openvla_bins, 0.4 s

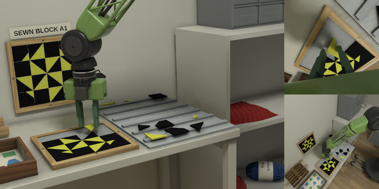R -152 93 1233, 5 96 27, 98 0 -21, 34. Base. Camera 442, -5 -96 -27

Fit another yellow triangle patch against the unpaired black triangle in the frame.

114 134 117 130 147 133 71 128 128 128
